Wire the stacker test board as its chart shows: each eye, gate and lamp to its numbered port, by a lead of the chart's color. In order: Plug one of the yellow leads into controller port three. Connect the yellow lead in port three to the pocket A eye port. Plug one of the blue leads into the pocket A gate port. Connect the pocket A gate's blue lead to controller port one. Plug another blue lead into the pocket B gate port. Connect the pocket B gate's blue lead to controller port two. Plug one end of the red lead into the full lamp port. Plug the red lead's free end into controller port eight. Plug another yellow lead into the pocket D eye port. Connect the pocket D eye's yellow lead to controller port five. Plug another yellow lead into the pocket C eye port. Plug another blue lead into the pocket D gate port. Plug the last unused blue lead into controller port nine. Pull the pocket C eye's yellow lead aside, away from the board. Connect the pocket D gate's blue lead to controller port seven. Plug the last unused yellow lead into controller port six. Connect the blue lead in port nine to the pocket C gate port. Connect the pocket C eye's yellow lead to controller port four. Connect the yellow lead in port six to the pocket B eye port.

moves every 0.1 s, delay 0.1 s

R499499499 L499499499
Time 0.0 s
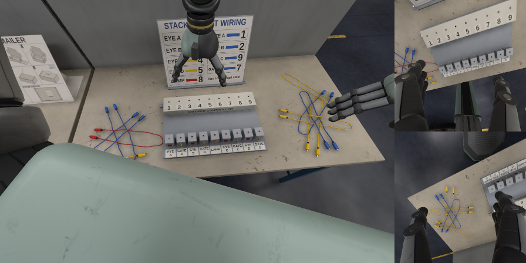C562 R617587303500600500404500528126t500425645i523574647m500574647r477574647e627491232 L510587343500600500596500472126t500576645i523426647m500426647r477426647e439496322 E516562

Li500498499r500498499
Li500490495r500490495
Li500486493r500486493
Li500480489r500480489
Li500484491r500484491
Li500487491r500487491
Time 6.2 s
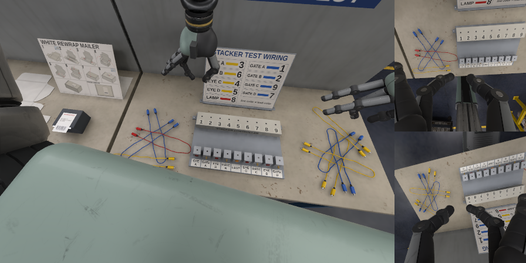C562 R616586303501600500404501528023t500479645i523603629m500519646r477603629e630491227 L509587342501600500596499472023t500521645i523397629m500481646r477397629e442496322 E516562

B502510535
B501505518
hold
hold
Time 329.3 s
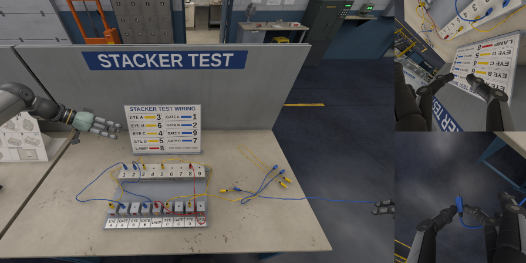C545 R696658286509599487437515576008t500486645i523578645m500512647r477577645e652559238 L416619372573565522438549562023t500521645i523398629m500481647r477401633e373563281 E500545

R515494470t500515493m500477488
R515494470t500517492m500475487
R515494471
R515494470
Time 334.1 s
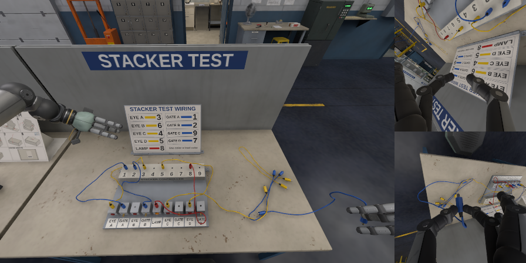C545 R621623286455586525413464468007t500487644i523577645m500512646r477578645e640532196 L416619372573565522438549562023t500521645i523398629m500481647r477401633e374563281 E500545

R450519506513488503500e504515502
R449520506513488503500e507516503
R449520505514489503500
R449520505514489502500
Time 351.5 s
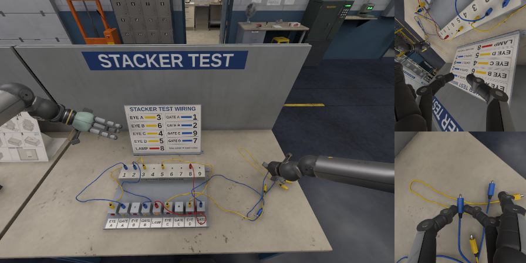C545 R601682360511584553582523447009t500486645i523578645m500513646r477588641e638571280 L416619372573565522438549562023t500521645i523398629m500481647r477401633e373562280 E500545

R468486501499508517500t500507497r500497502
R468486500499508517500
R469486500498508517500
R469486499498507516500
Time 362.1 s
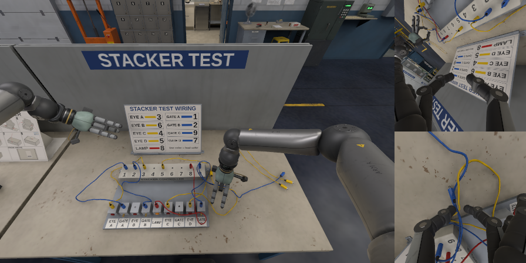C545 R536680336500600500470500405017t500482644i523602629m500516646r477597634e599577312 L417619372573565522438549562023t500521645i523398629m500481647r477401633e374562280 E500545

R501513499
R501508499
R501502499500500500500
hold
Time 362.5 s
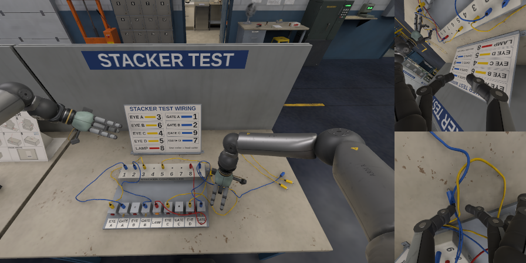C545 R536684336500600500470500405018t500481645i523602629m500517646r477597634e598579312 L417619372573565522438549562023t500521645i523398629m500481647r477401633e374562280 E500545

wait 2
Rt500503500m500498500r500506495
Rt500504500m500496500
Rt500505500
Rt500505500m500496500
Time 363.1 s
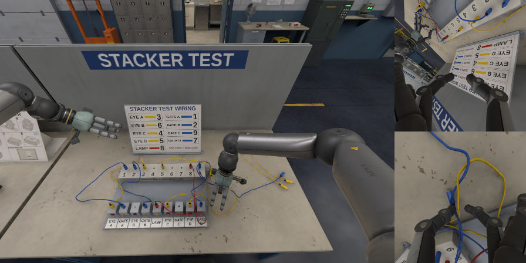C545 R536684336500600500470500405014t500484645i523602629m500515646r477601631e598579312 L417619372573565522438549562023t500521645i523398629m500481647r477401633e374562280 E500545

Rt500504500m500496500
Rt500504500m500496500
Rt500505500m500496500
Rm500496500
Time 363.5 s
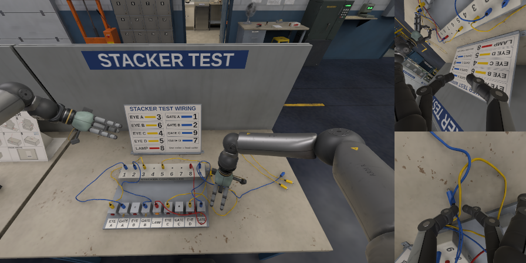C545 R536684336500600500470500405004t500489645i523602629m500510646r477602629e598579312 L417619372573565522438549562023t500521645i523398629m500481647r477401633e374562280 E500545

Rt500505500m500496500
Rt500505500m500496500
Rt500506500m500495500
Rt500507499
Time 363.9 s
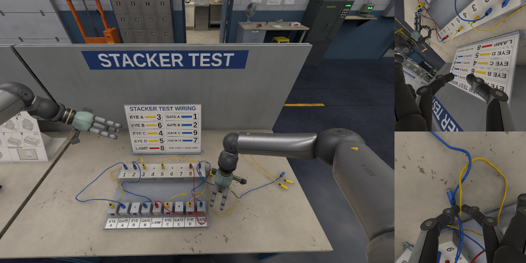C545 R536684336500600500470500405001t500491646i523602629m500510647r477602629e598579312 L417619372573565522438549562023t500521645i523398629m500481647r477401633e374562280 E500545

Rt500506497m500493497
Rt500515493i500497503m500480490r500498502
Rt500522488i500495505m500469482r500495505
Rt500525486i500494505m500466479r500492507
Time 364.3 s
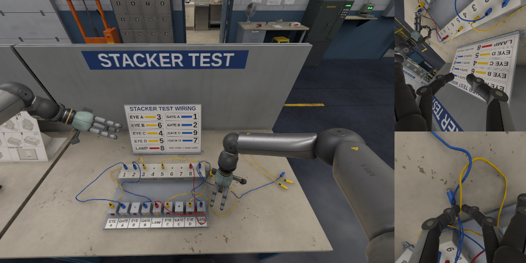C545 R536684336500600500470500405001t500491646i523601630m500510648r477602630e598579312 L417619372573565522438549562023t500521645i523398629m500481647r477401633e374562280 E500545

Ri500494505r500493506
Ri500494505r500494505
Ri500493505r500494504
Rr500495504
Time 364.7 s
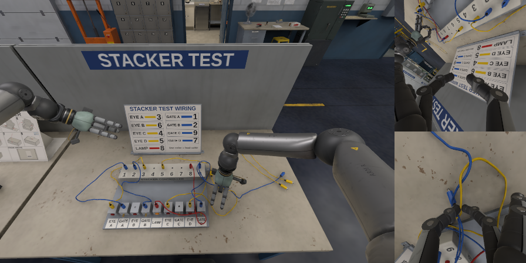C545 R536684336500600500470500405000t500492646i523594637m500509647r477593638e598579312 L417619372573565522438549562023t500521645i523398629m500481647r477401633e374562280 E500545

Ri500495504
R502496494i500495503r500496503
R504491485i500495503r500497502
R506486478i500497502r500499501e511492497
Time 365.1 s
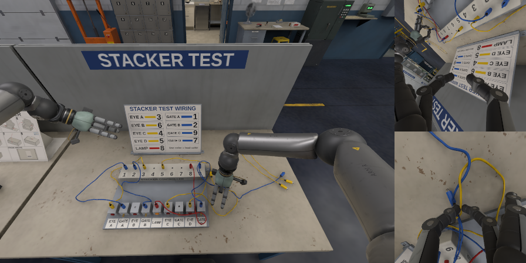C545 R536683335500600500470500405000t500492646i523588641m500509647r477589640e598578311 L417619371573565522438549562023t500521645i523398629m500481647r477401633e374562280 E500545

R507482476i500497502e512489497
R508479478
R508477482i500499500
R507474488e508482500
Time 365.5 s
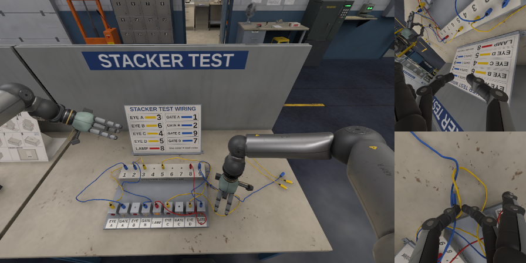C545 R539676326500600501470501405000t500492646i523584643m500509647r477588641e604575310 L417619372573565522438549562023t500521645i523398629m500481647r477401633e374562280 E500545

R506471491e507473502
R506470494i500497501e506475501
R507470496i500496502e504472501
R507470498499501500500i500495502e505469500
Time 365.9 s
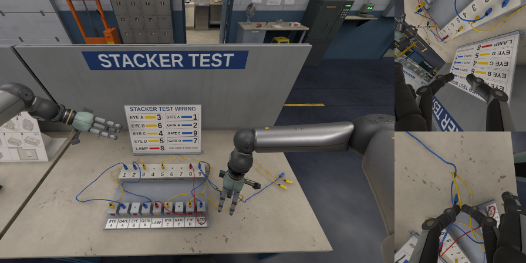C545 R542662322500600501470501405000t500492646i523582643m500509647r477588641e609562309 L417619372573565522438549562023t500521645i523398629m500481647r477401633e374562280 E500545

R506469500499504500500i500496502e505472499 Le502500504
R505470501500506500500i500497501e504472498
R505470503500507500500i500498501e504474497
R505470504499508500500e501473497
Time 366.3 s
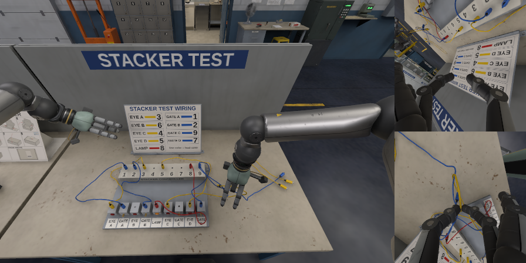C545 R545648323500600501462501407000t500492646i523578645m500509647r477588641e611549308 L417618372573565522438549562023t500521645i523398629m500481647r477401633e374562280 E500545

R505469505499508501500e502469495
R504472505500507501500e502475495
R504475504500507500500e500482496
R504482503500505500500e499485497
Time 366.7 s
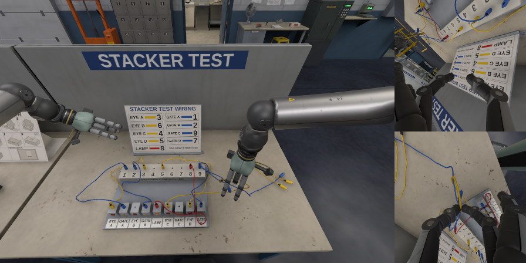C545 R546637326500600500452500412000t500492646i523578645m500509647r477588641e612539306 L417619372573565522438549562023t500521645i523398629m500481647r477401633e374562280 E500545

hold
R501498499
hold
hold
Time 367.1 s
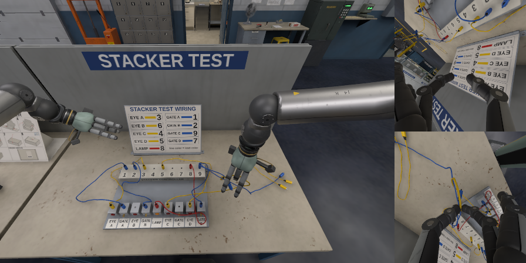C545 R547635326500600500450500413000t500492646i523578645m500509647r477588641e613537305 L417620372573565522438549562023t500521645i523398629m500481647r477401633e374563280 E500545

hold
hold
hold
R503500500500504500500
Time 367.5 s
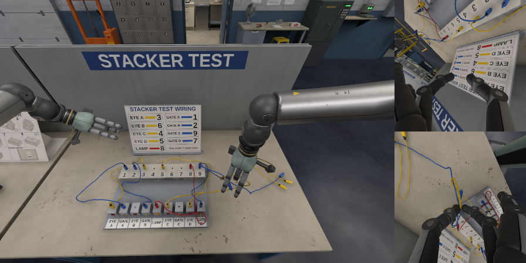C545 R547635326500600500450500413000t500492646i523578645m500509647r477588641e613537305 L417620372573565522438549562023t500521645i523398629m500481647r477401633e374562280 E500545

R506500501500509500500
R508501501500514500500
R509501501500517500500
R509501501500518500500
